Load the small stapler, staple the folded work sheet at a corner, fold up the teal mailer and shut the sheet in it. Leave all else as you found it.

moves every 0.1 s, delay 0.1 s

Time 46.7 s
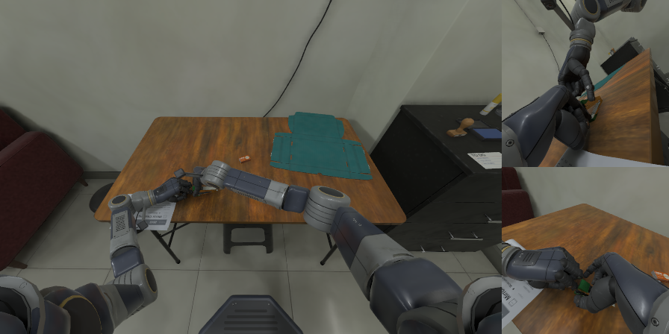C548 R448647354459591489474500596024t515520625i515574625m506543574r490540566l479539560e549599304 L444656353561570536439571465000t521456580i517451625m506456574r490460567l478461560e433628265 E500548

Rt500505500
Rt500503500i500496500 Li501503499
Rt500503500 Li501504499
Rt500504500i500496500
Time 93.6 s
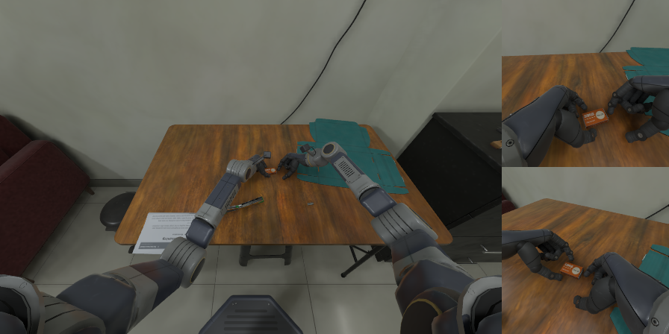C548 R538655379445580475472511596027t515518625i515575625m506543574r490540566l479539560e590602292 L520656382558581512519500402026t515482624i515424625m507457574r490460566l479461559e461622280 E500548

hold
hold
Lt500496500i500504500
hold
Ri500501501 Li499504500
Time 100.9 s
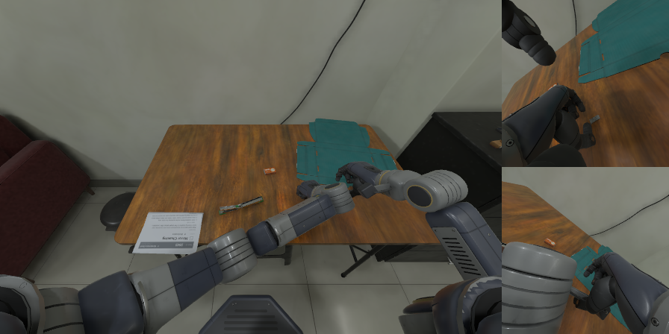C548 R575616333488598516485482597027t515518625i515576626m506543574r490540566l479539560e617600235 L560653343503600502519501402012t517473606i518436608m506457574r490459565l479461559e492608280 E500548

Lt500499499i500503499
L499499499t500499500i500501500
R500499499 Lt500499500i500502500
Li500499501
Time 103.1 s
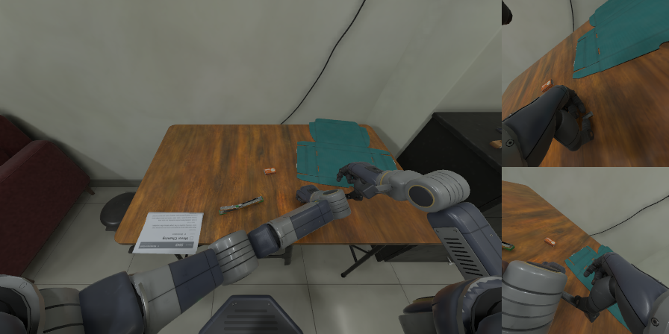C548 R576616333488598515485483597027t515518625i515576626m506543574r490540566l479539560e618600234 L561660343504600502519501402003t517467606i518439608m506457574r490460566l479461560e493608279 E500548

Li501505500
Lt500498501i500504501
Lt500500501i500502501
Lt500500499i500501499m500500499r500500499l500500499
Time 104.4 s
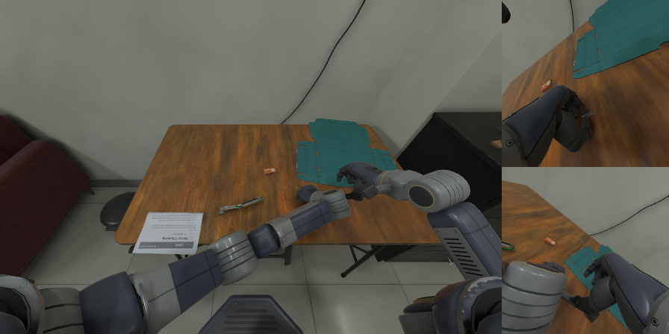C548 R576616332488598515485483597027t515518625i515576626m506543574r490540566l479539560e617600234 L561661343504600502519501402000t517464606i519444607m506457569r490459561l479460555e493608279 E500548

R501503502499500507500 L498495498
R501504503498501510500t500506500i500493500 L499487499
R501504504498501511500t500506500i500494500 L499479499
R501504504497500512500t500504499i501495499 L499472499500501496500
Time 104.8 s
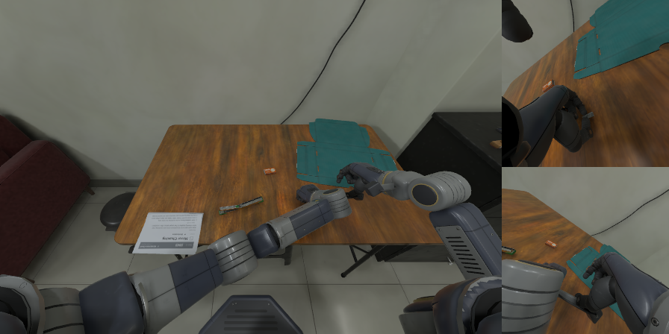C548 R576618334477596513488483598018t515524625i515570626m506543574r490540566l479539560e616602233 L560657342504600501519501402000t517464606i519444607m506457568r491459560l479460555e492608279 E500548

R501505504497501514500t500507498i501492498m500500497r500500497l500500498 L499471499501502491500
R501506504497501514500t500501500i500499500m500501500r500500501l501500500 L498479499501502487500
R502506504497501513500r500500501l500500501 L499488499501503484500
R502506504497500513500m500500502l500500501 L499493500501503482500e477518495
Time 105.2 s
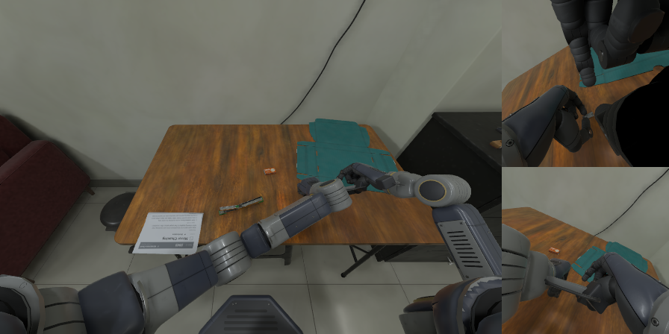C548 R576620336460591510491486599009t515529624i516564625m506543572r490540564l479539559e614605233 L561647342516599502517500401000t517464606i519444607m506457568r491459560l479460555e488612279 E500548

R501506504497500513500m500500501 L499494500502503482500e477517494
R501507505497501513500 L499495499502503482500
R501507504497501514500 L499495499501503482500
R501506504497501514500e495506504 L499495499501502482500
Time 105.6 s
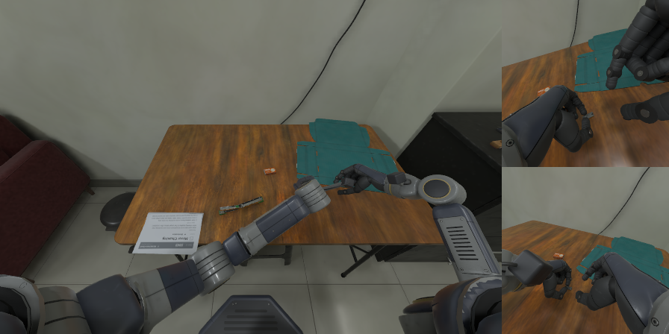C548 R576623338440580505495490599013t515527625i515566626m506543574r490540566l479539560e610609235 L562644342545589503511498401000t517464606i519444607m506457568r491459560l479460555e475621274 E500548

R501506504497501513500 L499495500502502482500
R501507504497501513500 L500496499502503482500
R501507504497501513500 L500496500502503482500
R501507505497501513500 L500496500502503482500
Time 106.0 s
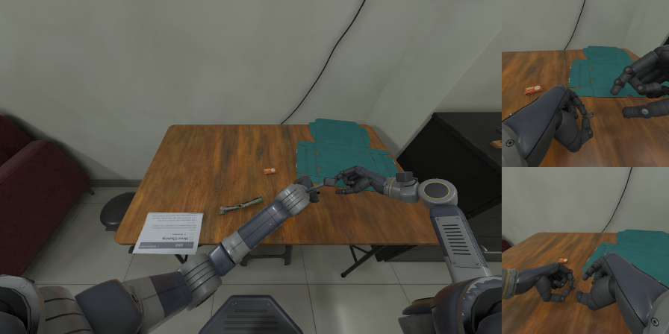C548 R577626340425566503498494600013t515527625i515566626m506544574r490540566l479539560e608612238 L563642342568574502506498400000t517464606i519444607m506457568r490459560l479460555e468626268 E500548

R501507505497501513500 L500497499501503483500
R501506503497500512500 L500497499501503483500
R501505503498500511500 L500496500502503484500
R500505502498501509500 L499497500502502486500
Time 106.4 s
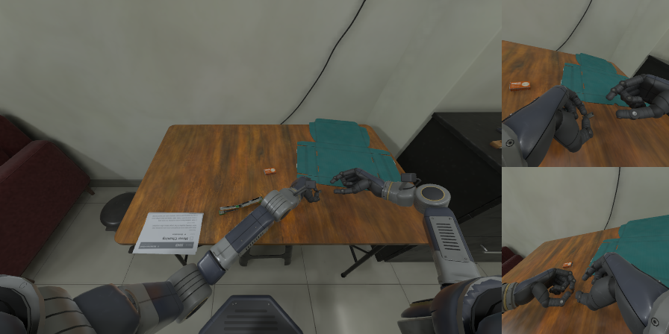C548 R577628342413550501500498600013t515527625i515566626m506544574r490540566l479539560e605615241 L564640343585553500501499400000t517464606i519444607m506457568r491459560l479460555e463629264 E500548

R499504502498501507500 L500498499501501490500
L500499499500501494500
R499499499500500501500
hold
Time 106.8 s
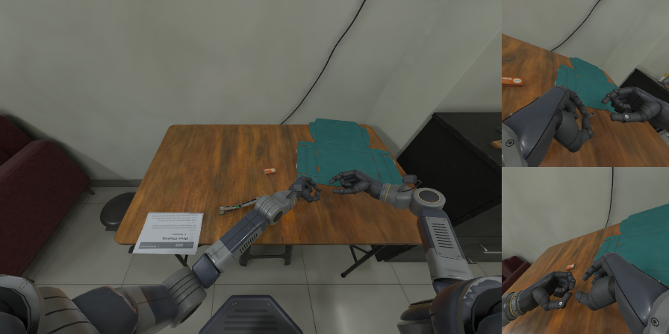C548 R577630343409542500501500600013t515527625i515566626m506544574r490540566l479539560e604616242 L565639343591542499499500400000t517464606i519444607m506457568r491459560l479460555e461630264 E500548

R499499499 L499499499
hold
L499499499
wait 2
L499500500
hold
L499499499
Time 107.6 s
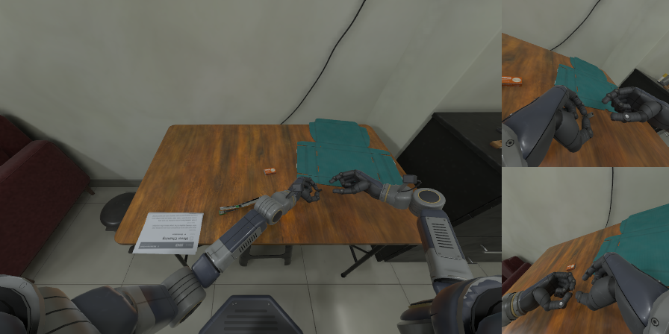C548 R577630343409542501501500600013t515527625i515566626m506544574r490540566l479539560e604616242 L565639343591542499499500400000t517464606i519444607m506457568r491459560l479460555e461630264 E500548

hold
R495501499e501499500
R487505499e498502498
R483507498
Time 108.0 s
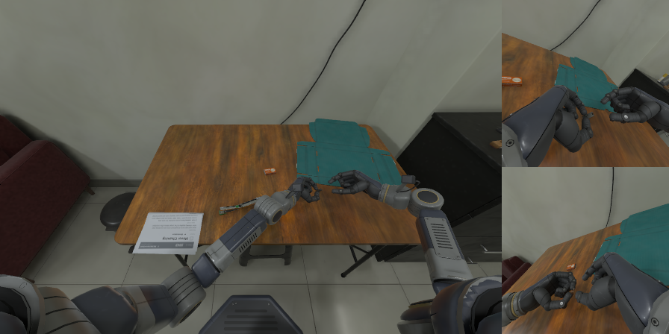C548 R576630343409542500500500600013t515527625i515566626m506544574r490540566l479539560e604616242 L565639343591542499499500400000t517464606i519444607m506457568r491459560l479460555e461630264 E500548

R485507498
R488505499
R490503499
R491503499
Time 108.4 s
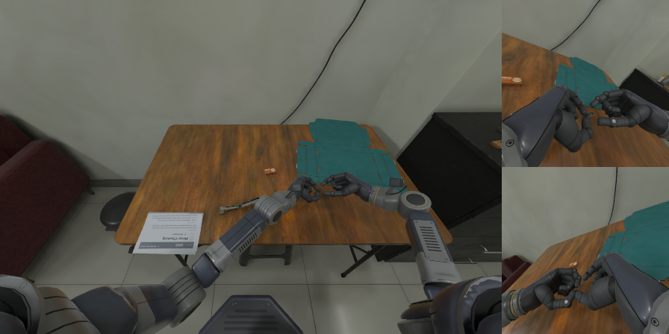C548 R569633343409542501501500600013t515527625i515566626m506544574r490540566l479539560e601618241 L565639343591542499499500400000t517464606i519444607m506457568r491459560l479460555e461630264 E500548

R492503499
R493502499
hold
hold
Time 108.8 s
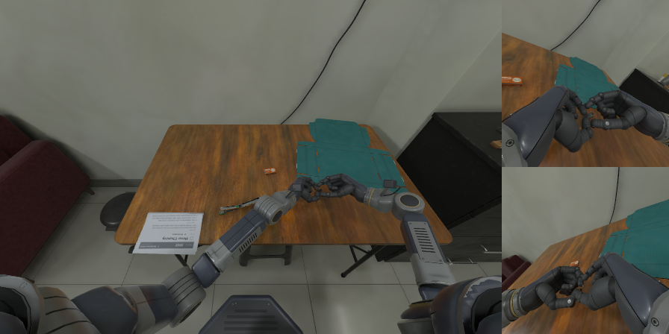C548 R567635343409542501501500600013t515527625i515566626m506544574r490540566l479539560e600619240 L565639343591542499499500400000t517464606i519444607m506457568r491459560l479460555e461630264 E500548

hold
Rt500506500i500494500
hold
Rt500506500i501493500
Rt500506500i501492500
Rt500506499i501493499
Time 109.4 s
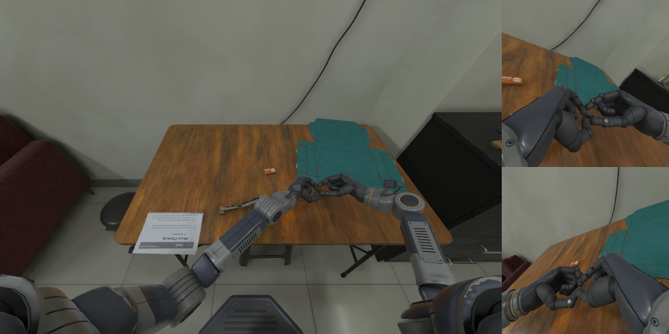C548 R567634343409542501501500600005t515532625i516561626m506544574r490540566l479539560e600619240 L565639343591542499499500400000t517465606i519444607m506457568r491459560l479460555e461630264 E500548

Rt500502499i501491499
Rt500505499i501494499
Rt500507498i501493498m500500498r500500498l500500498
Rt500507499i501494499m500500501r499500500l501500500
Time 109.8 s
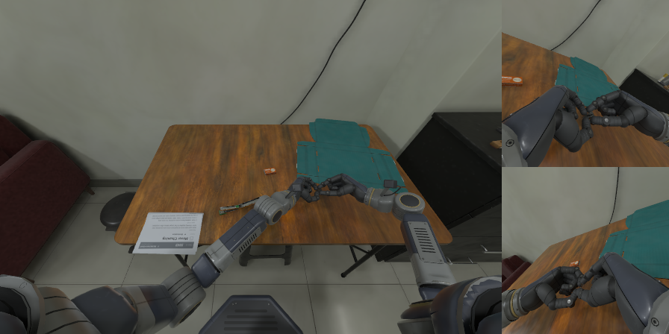C548 R567634343409542501501500600002t515533625i516556626m506544574r490540566l479539560e600619240 L565639343591542499499500400000t517465606i519444607m506457568r491459560l479460555e461630264 E500548

Rt500506498i501493498m500500499
Rt500503499i501494499m500500501r500500501l500500501
Rt500507498i501493498
Rt500508498m500500498r500500497l500500498
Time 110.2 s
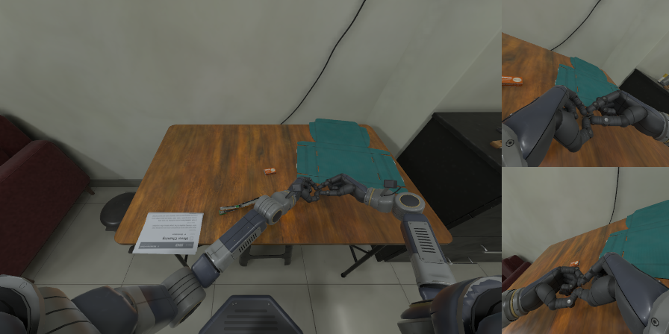C548 R567634343409542501501500600002t515533625i517555627m506544574r490540566l479539560e600619240 L565639343591542499499500400000t517465606i519444607m506457568r491459560l479460555e461630264 E500548

Ri500493498m500500497
Rm500500497r500500497l501500497
Rm500500497r500501498
Rt501509498i501493498m500500497r500501498l500501498
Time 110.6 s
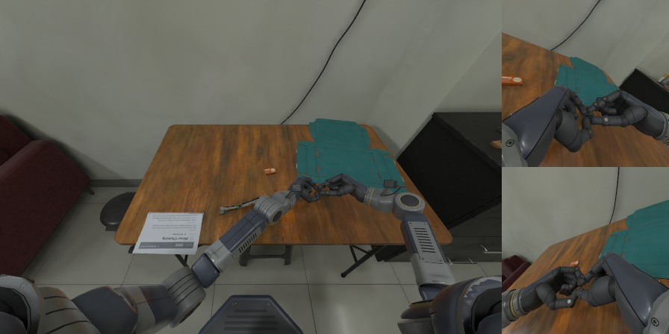C548 R567634343409542501501500600001t515533625i516555626m506544571r490540563l479539557e600619240 L565639343591542499499500400000t517465606i519444607m506457568r490459560l479460555e461630264 E500548

Rr500501498
hold
Lt500499500
Ri501492498 Lt500501500i500501500
Lt500502500i500498500
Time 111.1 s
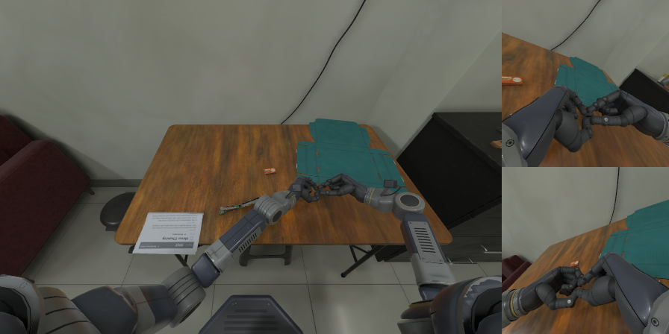C548 R567634343409542501501500600001t515533625i516555627m506544568r490541561l478540555e600619240 L565639343591542499499500400000t517465606i519444607m506457568r491459560l479460555e461630264 E500548

Lt500504501i500497500
Ri501495498 Lt500505501i499495500
Lt500507502i499492501m500500502r500500501l500500501
Lt501507502i499492501r500501503l500501502
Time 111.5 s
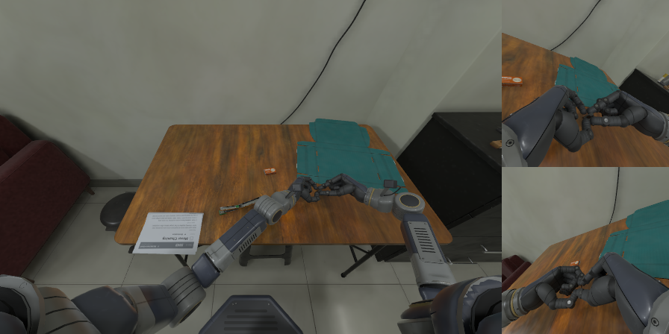C548 R567634343409542500500500600001t515532626i517552626m506544568r490541561l478540555e600619240 L565639343591542499499500400004t516468606i518440607m506457569r491459561l479460555e461630264 E500548

Lt501507501i499493501m500501503r500502503l500501504
Li500498500m500500504r500501503l500501503
Lt502505501i500501500
Lt502505501r500500502l500500501
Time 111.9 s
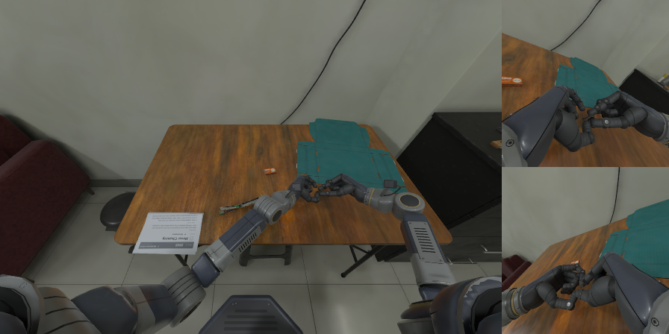C548 R567634343409542500500500600002t515530626i517550625m506544568r490541561l478540555e600619240 L565639343591542499499500400010t516471606i518434608m506457573r491460564l479461558e461630264 E500548

hold
Lr499499501
Lt503504502
hold
hold
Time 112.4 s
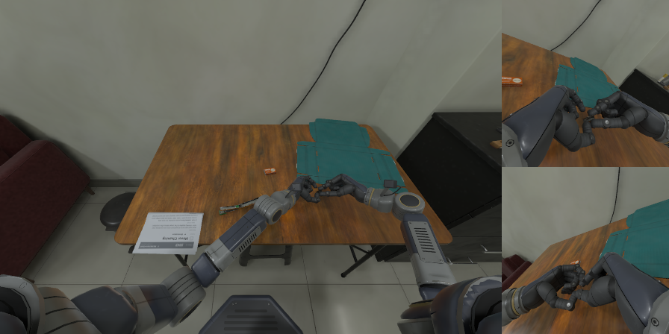C548 R567634343409542500500500600002t515530626i517550625m506544568r490541561l478540555e600619240 L564639343591542499499500400011t517472606i518435608m506457574r490460566l478461559e461630264 E500548

L489494498
L478490498500500502500
L469492498500499507500t500500501
L464494499500500512500t499496499
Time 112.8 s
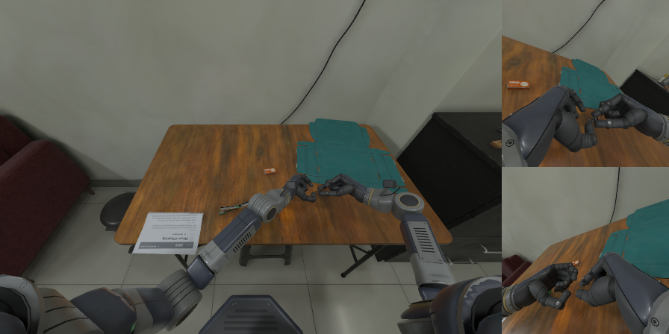C548 R567635343409542500500500600001t515531626i517551625m506544568r490541561l478540555e600619240 L558636343590544499499500400014t519475607i518435608m506457574r490460566l478461559e459630262 E500548

L463495500500500515500t498496499
R500499499500500499500 L463496500500500517500
R499500499500500495500 L463497500500500519500
R498501499500500490500 L463497499500500519500t500499500
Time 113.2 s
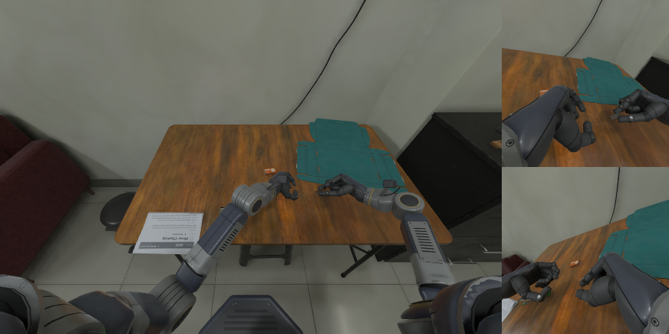C548 R567635343411545500500500600001t515531626i517551625m506544568r490541561l478540555e600619240 L540635343574567500500500400010t517472606i518435608m506457574r490460566l478461559e455631260 E500548

R497502499500500486500 L463497499500500518500
R496502499500500484500e512490499 L465497500500500517500
R495502500500500482500 L470498500500501515500
R495503499500500482500 L477498499500501512500
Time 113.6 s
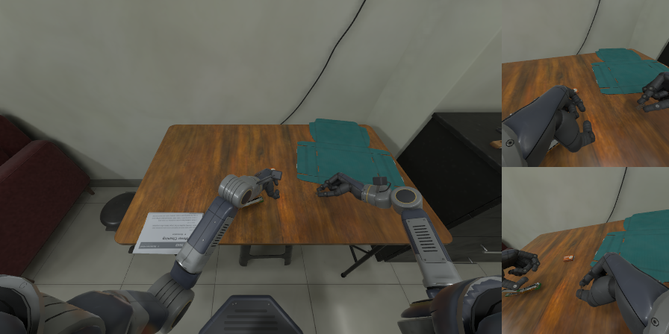C548 R566637343424565500500500600001t515531626i517551625m506544568r490541561l478540555e605615240 L524635343555583500499500400009t518471606i518435608m506457574r490460566l478461559e454631262 E500548

R495503499500500482500 L487499500500500507500
R495503499500500482500
R495503499500500482500 L499500499
R495503500500500482500e512488509
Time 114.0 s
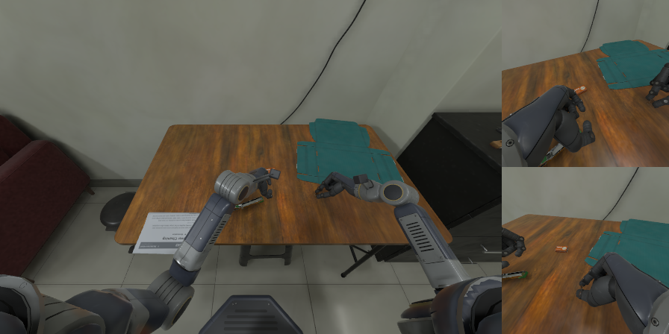C548 R565639343441581500500500600001t515531626i517551625m506544568r490541561l478540555e608612240 L521635343550587500499500400009t518471606i518435608m506457574r490460566l478461559e454631263 E500548

R495503499500500482500e511488511
R494503499500500482500e507491513
R494504499500500482500e504493515
R495504499500500481500
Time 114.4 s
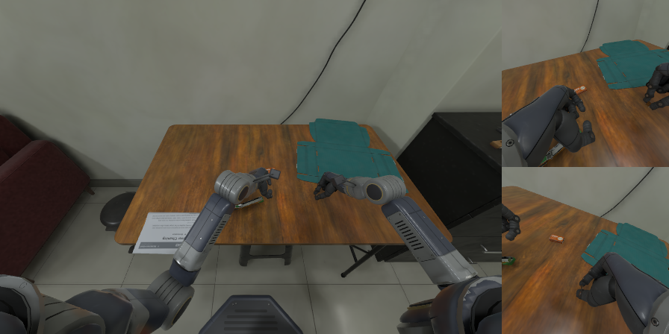C548 R564641343466594500500500600001t515531626i517551625m506544568r490541561l478540555e612607245 L521635343550587500499500400009t518471606i518435608m506457574r490460566l478461559e454631262 E500548

R495504499500500481500
R495504500500500482500
R495505500500500482500
R495505499500500482500
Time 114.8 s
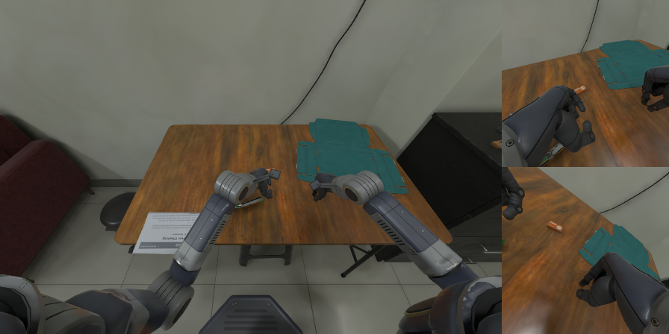C548 R563644343497600500501500600001t515531626i517551625m506544568r490541561l478540555e613605255 L521635343550587500499500400009t518471606i518435608m506457574r490460566l478461559e454631262 E500548

R495505499500500482500
R495506499500500483500
R495508499500500487500e495497519
R496512499500500490500
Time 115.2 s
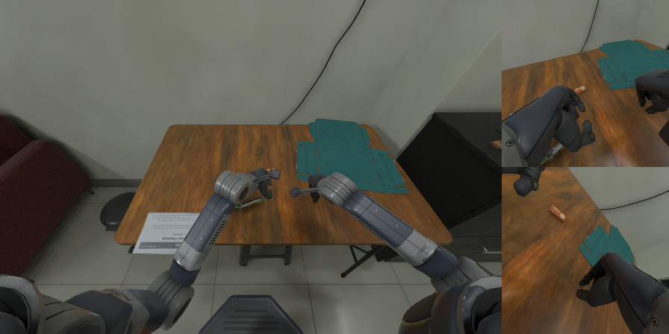C548 R562647343521598500501500600001t515531626i517551625m506544568r490541561l478540555e610604264 L521635343550587500499500400009t518471606i518435608m506457574r490460566l478461559e454631262 E500548

R498514499
R498514499
R499511499
R498508499
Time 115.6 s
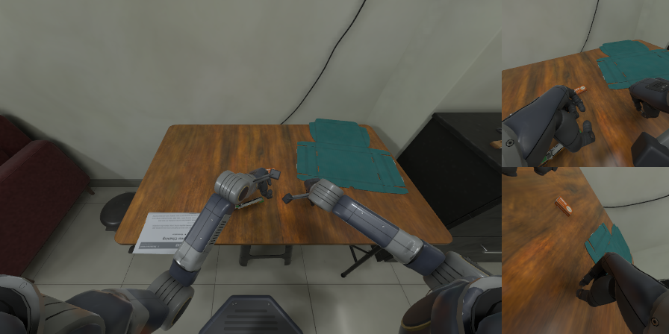C548 R562653343525597500501500600001t515531626i517551625m506544568r490541561l478540555e609606265 L521635343550587500499500400009t518471606i518435608m506457574r490460566l478461559e454631262 E500548

R497507499
R497506499
hold
R500502500
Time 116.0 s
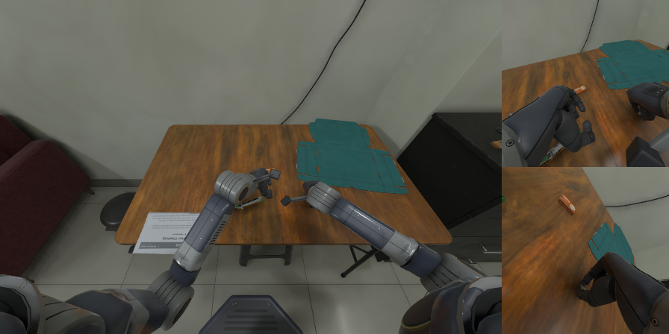C548 R561655343525597500501500600001t514531626i517551625m506544568r490541561l478540555e608607265 L521635343550587500499500400009t518471606i518435608m506457574r490460566l478461559e454631262 E500548

R500502500
hold
hold
Rt503512497
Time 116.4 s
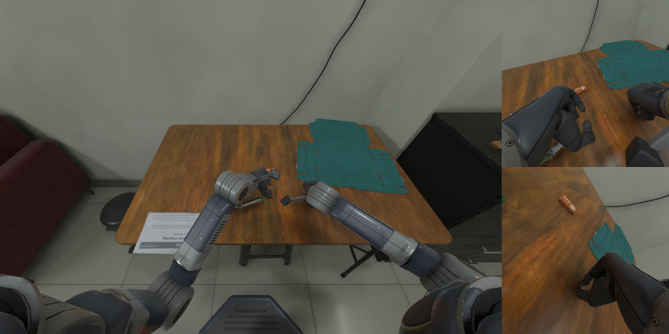C548 R561656343525597499501500600001t513531626i517551625m506544568r490541561l478540555e608607265 L521635343550587500499500400009t518471606i518435608m506457574r490460566l478461559e454631263 E500548

R500502500501500499500
L500500500
hold
hold
R500502499
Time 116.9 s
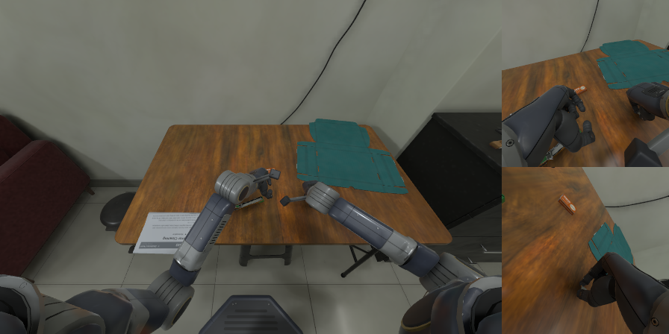C548 R561655344526597500501500600001t513531625i517551625m506544568r490541561l478540555e608607265 L521635343550587500499500400009t518471606i518435608m506457574r490460566l478461559e454631263 E500548

hold
R500499499
hold
hold
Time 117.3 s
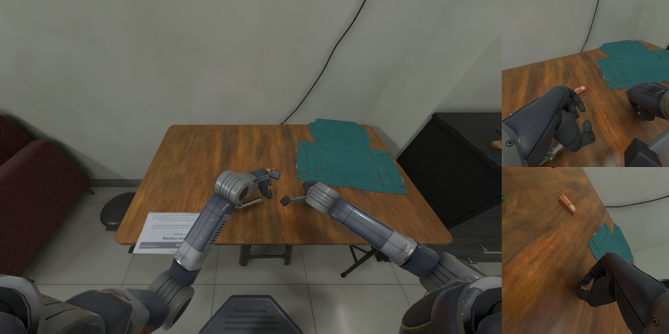C548 R561655343526597500501500600001t514532625i517551625m506544568r490541561l478540555e608607265 L521635343550587500499500400009t518471606i518435608m506457574r490460566l478461559e454631262 E500548

R499500499
Rt503510498
Rt501504499i500499500
Rt500499500i500501500
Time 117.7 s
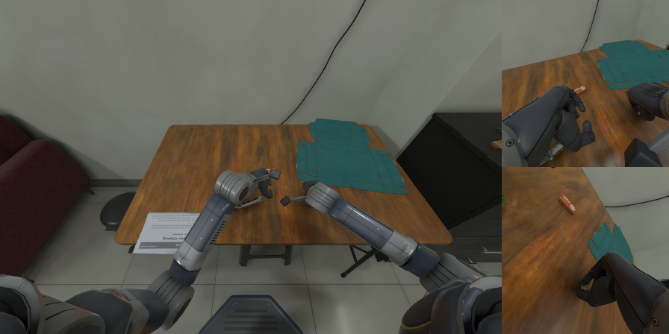C548 R561655343526597500501500600001t514532625i517551625m506544568r490541561l478540555e607607265 L521635343550587500499500400009t518471606i518435608m506457574r490460566l478461559e454631262 E500548

Rt500498500i500502501
Rt501497500i500502501
Rt500496500i499504501
Rt501492499i498514500m500500502r500500502l500500501
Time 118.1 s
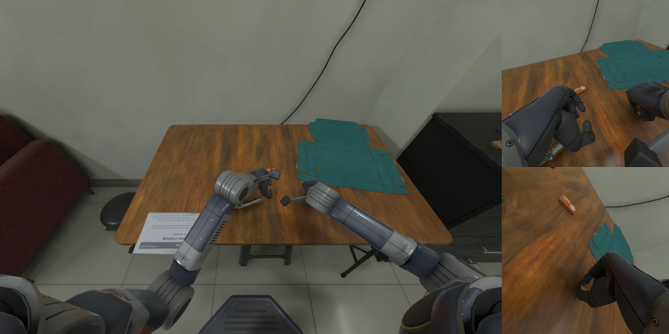C548 R561655343526597500501500600003t513530625i517553626m506544568r490541561l478540555e607607265 L521635343550587500499500400009t518471606i518435608m506457574r490460566l478461559e454631262 E500548

Rt501489499i498517499m500500504l500499502
Rt501495499i498521498m500500504l501499503
Rt501502500i499515497r500500502
Rt500506500i499504499m500500502r500500502l500500502
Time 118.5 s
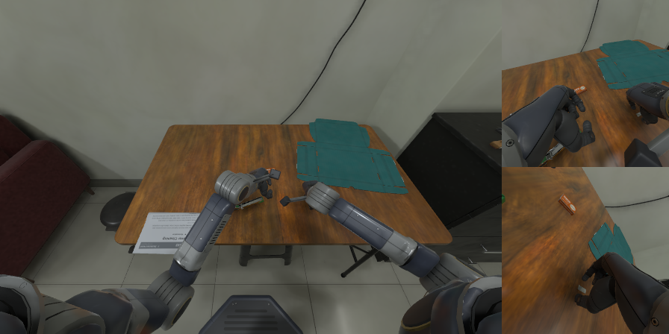C548 R561656343526597500501500600020t514521624i515568625m506544572r490541563l478539557e607607265 L521635343550587500499500400009t518471606i518435608m506457574r490460566l478461559e454631262 E500548

Rt501507500i500495501r500500502
Rt501506500i501492502l500500501
Rm500500501r500499501
Rt501504499i500496500r500499501
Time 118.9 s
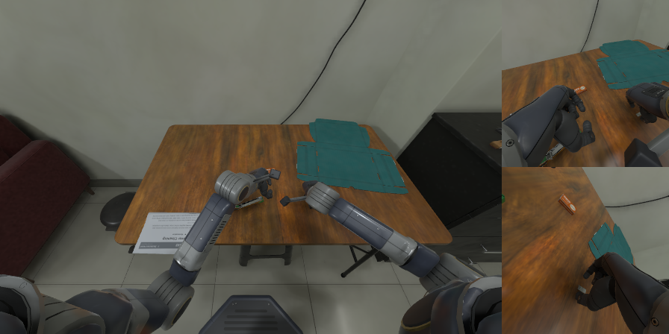C548 R561655343526597500501500600016t515526625i515570625m506543573r490541565l478539559e607607265 L521635343550587500499500400009t518471606i518435608m506457574r490460566l478461559e454631262 E500548

hold
hold
Rt500499500
Rt500497500
hold
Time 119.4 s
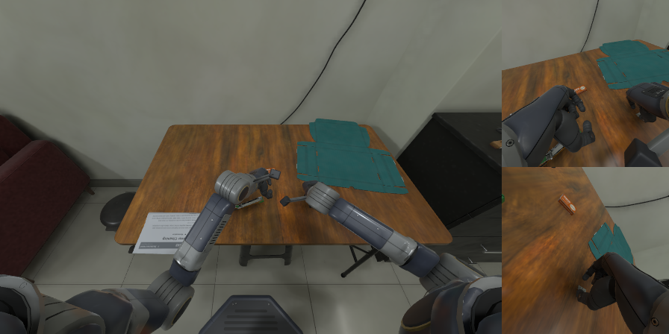C548 R561656343526597500501500600011t515529624i515567625m506543574r490540566l479539559e607607265 L521635343550587500499500400009t518471606i518435608m506457574r490460566l478461559e454631262 E500548

hold
hold
R500486499
R503474499500500501500
R515470499500500506500
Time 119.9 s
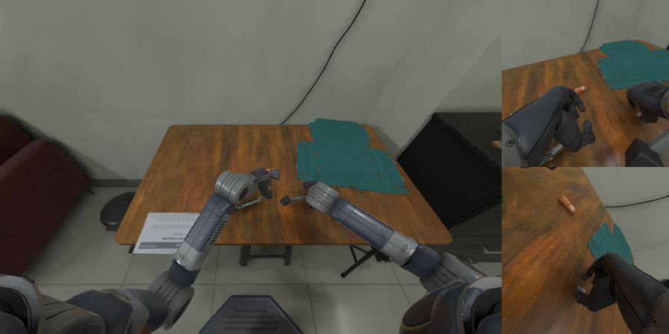C548 R561653343526597500501500600013t515527624i515567625m506543574r490540566l479539560e608607265 L521635343550587500499500400009t518471606i518435608m506457574r490460566l478461559e454631262 E500548

R529472499500500511500e520486476
R540478499500500515500e522486465 L500499499
R546485499500500517500e518489460
R549487499500500518500
